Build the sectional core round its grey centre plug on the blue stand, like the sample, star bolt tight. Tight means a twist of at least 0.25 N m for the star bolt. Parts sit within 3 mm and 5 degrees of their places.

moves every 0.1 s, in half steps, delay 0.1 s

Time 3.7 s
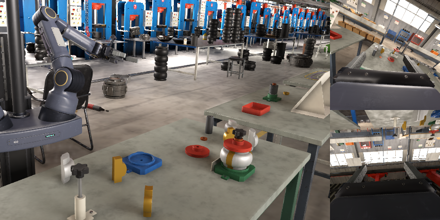C517 R337570493583507444556503583110e303499562 L463560677585507448453468418110e359517667

hold
B502503503
B509510510
B517519519
B525529528
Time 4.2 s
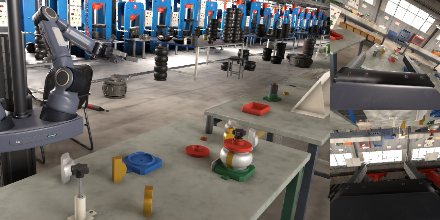C517 R344570492584507446554503584110e310499560 L466559680587507451455468417110e363517667

B532538537
L506502501 B537544543
B539547546
B541550549
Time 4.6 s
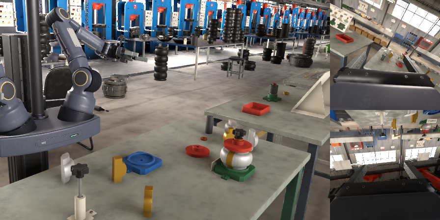C517 R382570493590507457543503590110e339499556 L480560693592507462466468412110e379517668

B541550549
B539547547
B534541540
B529535535
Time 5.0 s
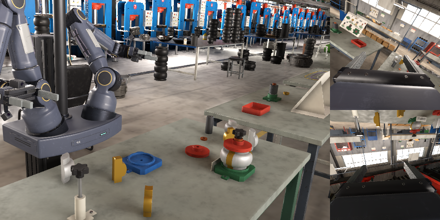C517 R424571499595507469530503595110e372499556 L494560711596507474478468408110e396517672

B522526526
B515517517
R496500497 B506507507
hold
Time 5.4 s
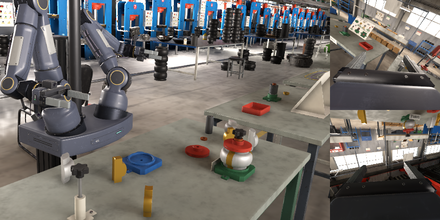C517 R440570503596507475525503597110e384499557 L499560719598507480483467407110e402517675

hold
hold
hold
R494520497505496515466 L518498473504518511466
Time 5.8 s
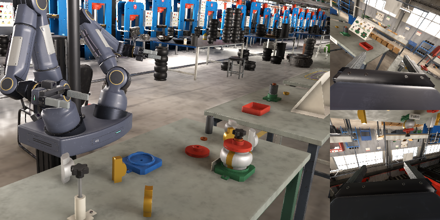C517 R439570503596507475525503597110e385499557 L497560719598507480483468407110e402517675

R485544493510490533500 L533496443508536522500
R478568490511484549500 L548508422513550529500
R470582488512480562510 L553522408518556532510
R464586487511480567500 L553530406521558530500
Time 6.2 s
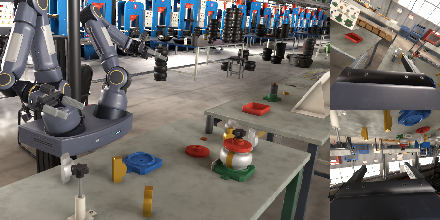C517 R435583502591540487513502599095e385499557 L506562704583528451459470414084e415510677

R462584486509480567481 L553532408523560529492
R465582489508480565500 L552532410527560528500
R471576490505482560500 L550532412530560524500
R485564491501488539500 L549532414531558520500
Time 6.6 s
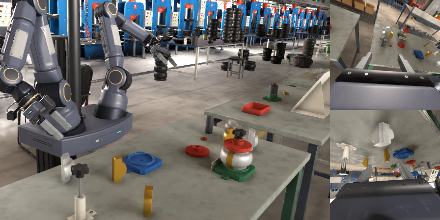C517 R427601499564577501499500600076e384499552 L517569685548553430431474433076e434505681

R497548495499496518500 L549532418533558517500
R502526500 L550532420536560513500
R502508502500500502500 L552530422537560511500
L551530424535558507500
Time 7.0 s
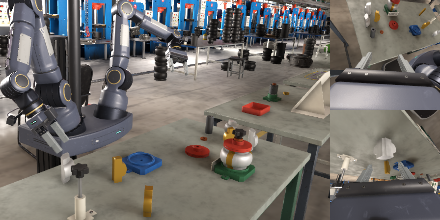C517 R427607498558581502497500600076e384500548 L527575670514572432412478459076e450503681

L551528426536556503500
L553528427537558499500
R498500500 L555528429538558495500
L556528431536558491500
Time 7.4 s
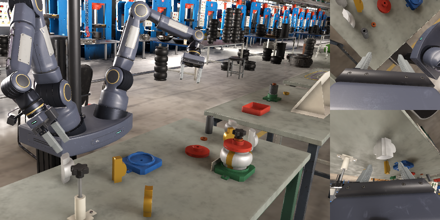C517 R427607499558582502497500600076e384500548 L540582652485590459401483499076e475503671

L559526430535558488500
L560526430534558484500
L562524431532558482500
L567524428533560478500e546520419
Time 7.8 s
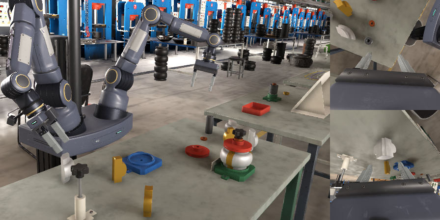C517 R427607498558582502497500600076e384500548 L554588637483598490408488538076e490507657

L567524429529558475500e536520421
L569524426526558470500
L569522426522558470500
L569520426521558467500
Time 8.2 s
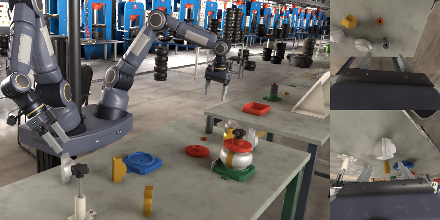C517 R427607498558582502497500600076e384500548 L567592623501599512427492567076e495510644

L572520422517560465500
L575520421513560464500
L572520422509558463500
L573520418506558460500
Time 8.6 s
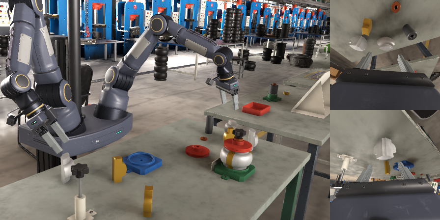C517 R427607498558582502497500600076e384500548 L583597606532593517461496592076e499515632

L571520420503556462500
L563524427500552467500
L555528439498544471500
L539530467496526481500
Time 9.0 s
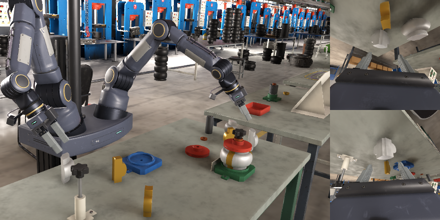C517 R427607498558582502497500600076e384500548 L598603588560580499503499600076e503521624

L522528490496512491500
L510516502
L501504504
hold
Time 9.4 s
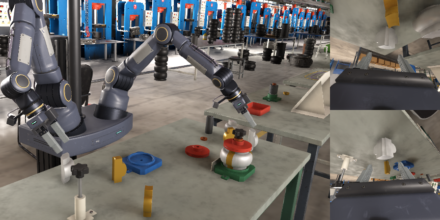C517 R427607498558582502497500600076e384500548 L601607586563578494509500600076e505523623

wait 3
L499498504
R498498502
L497498504
L497498504
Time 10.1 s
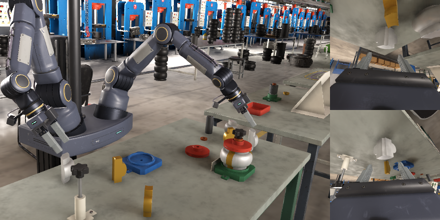C517 R427607498558582502497500600076e384500548 L601607586563578494508500600076e505523623

hold
hold
L504518501
L510536500
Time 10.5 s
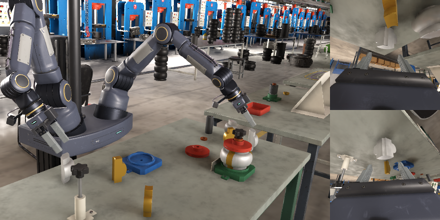C517 R427607498558582502497500600076e384500548 L601608586563578494508500600076e505523623

L512544500
L510538502
L506528501
L504516501
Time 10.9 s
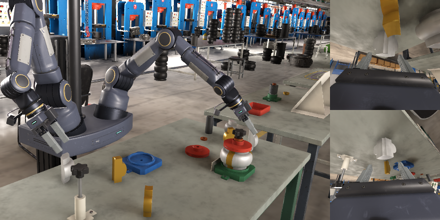C517 R427607498558582502497500600076e384500548 L604617586563578495508500600076e509528620

L502504500
hold
hold
L498500502500500500470
hold
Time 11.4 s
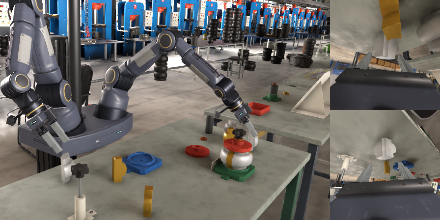C517 R427607498558582502497500600076e384500548 L604618586563578494508500600076e509529620

hold
hold
L500498502
hold
